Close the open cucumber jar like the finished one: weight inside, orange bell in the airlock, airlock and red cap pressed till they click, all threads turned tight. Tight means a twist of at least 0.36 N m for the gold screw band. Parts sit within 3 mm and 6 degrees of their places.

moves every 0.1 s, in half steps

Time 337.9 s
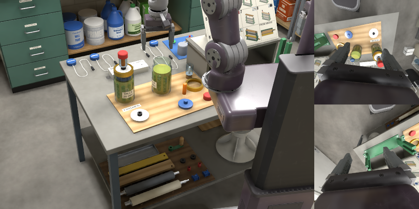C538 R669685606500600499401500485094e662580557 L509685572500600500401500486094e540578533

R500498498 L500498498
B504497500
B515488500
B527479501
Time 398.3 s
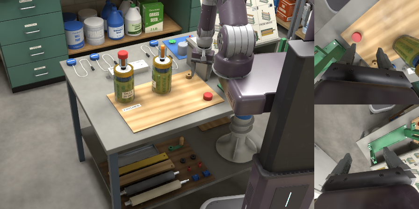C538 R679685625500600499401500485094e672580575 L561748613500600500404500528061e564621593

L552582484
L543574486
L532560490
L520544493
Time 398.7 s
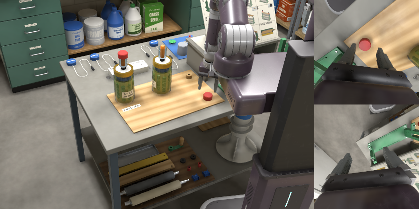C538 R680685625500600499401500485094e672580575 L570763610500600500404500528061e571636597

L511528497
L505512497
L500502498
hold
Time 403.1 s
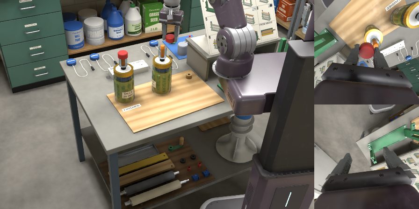C538 R679685625500600499401500485094e672580575 L522704624500600500404500528043e545600578

L456514509
L480520505
L494514500
hold
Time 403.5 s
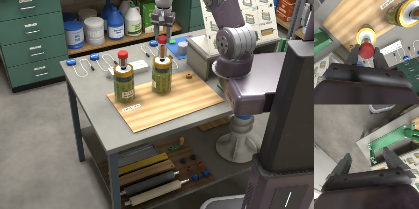C538 R679685625500600499401500485094e672580575 L515707625500600500404500528043e542604579

hold
hold
hold
hold
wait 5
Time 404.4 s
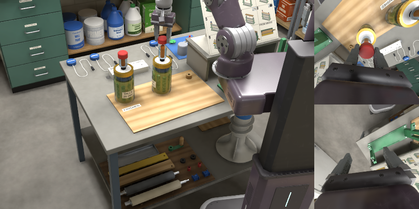C538 R679685625500600499401500485094e672580575 L515707625500600500404500528043e542604579

L502498499
hold
hold
hold
L501514496
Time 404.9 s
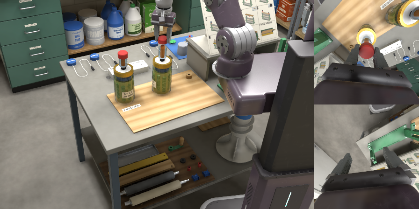C538 R679685625500600499401500485094e672580575 L515708625500600500404500528043e542604579

L503528497
L502528499
L500522498
L500516498
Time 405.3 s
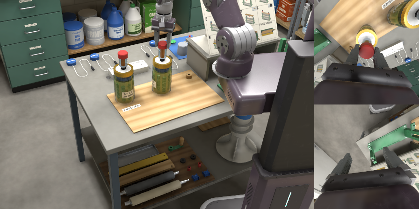C538 R679685625500600499401500485094e672580575 L516714625500600500404500528043e541608581

L500508498
hold
L500500498
hold
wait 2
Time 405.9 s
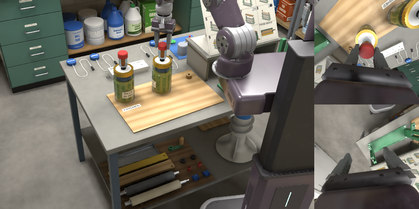C538 R679685625500600499401500485094e672580575 L515715625500600500404500528043e541609582

L502504499
L502510499
L500512498
L501516496
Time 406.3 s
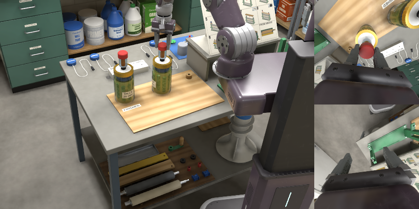C538 R679685625500600499401500485094e672580575 L515716625499600500404499528043e540609582

L503522497
L501526496
L501526496
hold
hold
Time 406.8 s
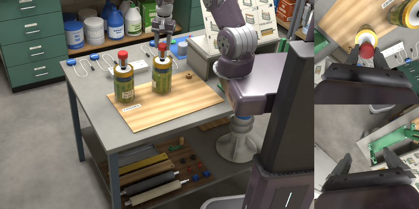C538 R680685624500600499401500485094e672580575 L515716625499600501404499528043e540610582

L503514497
L503504497
L502500499
L502496499
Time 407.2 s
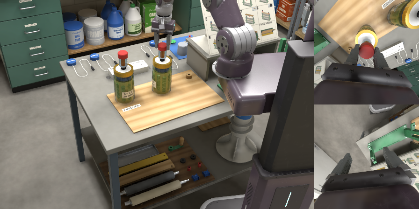C538 R679685625500600499401500485094e672580575 L515716625500600500404500528043e540610582

L503496497
hold
hold
hold
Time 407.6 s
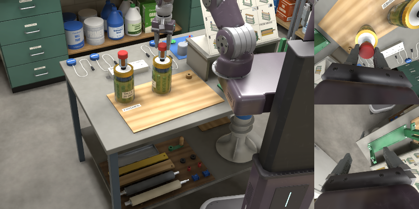C538 R679685625500600499401500485094e672580575 L515716625500600500404500528043e541609582

L502496499500500498513
hold
hold
hold
hold
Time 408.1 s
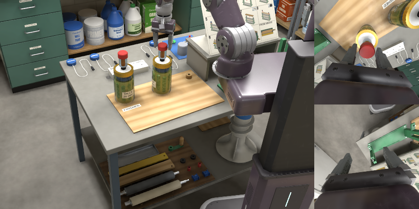C538 R679685625500600499401500485094e672580575 L516715625500600500404500528056e540609582

hold
L501480496500500500538
L501460494
L508444484
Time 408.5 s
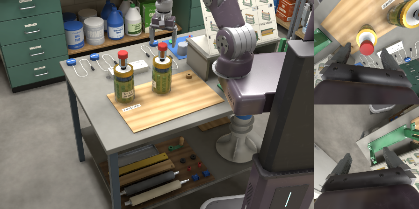C538 R679685625500600499401500485094e672580575 L516710624500600500404500528094e541606580

L519438468
L530448446
L541464428
L548474419
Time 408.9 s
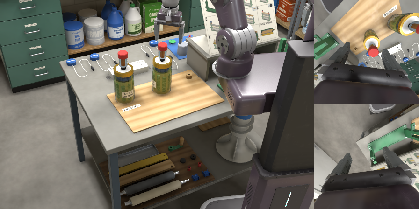C538 R679685625500600499401500485094e672580575 L523700612500600501404500528094e546594571

L548480417
L542484426
L534486441
L524490456
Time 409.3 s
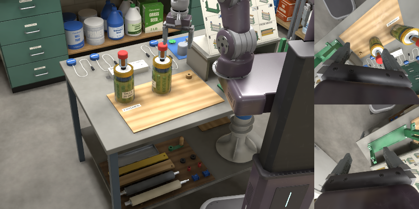C538 R679685625500600499401500485094e672580575 L531697598500600501404500528094e552585561

L515494473
L508498485
hold
hold
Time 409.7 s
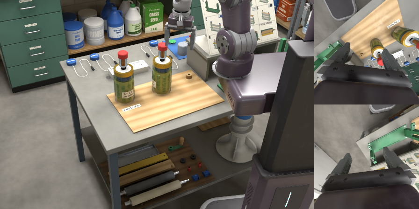C538 R679685625500600499401500485094e672580575 L532697596500600500404500528094e553584559

hold
hold
hold
hold
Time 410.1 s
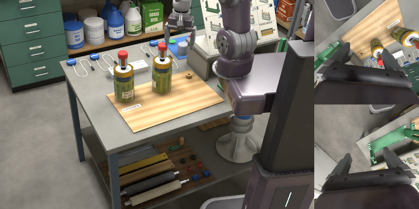C538 R679685625500600499401500485094e672580575 L532696596500600500404500528094e553584559

hold
hold
hold
hold
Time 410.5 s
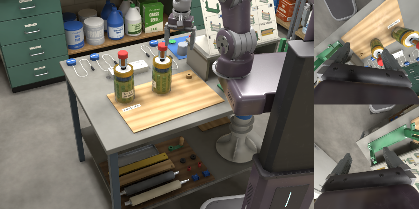C538 R679685625500600499401500485094e672580575 L532697596500600500404500528094e553584559

done
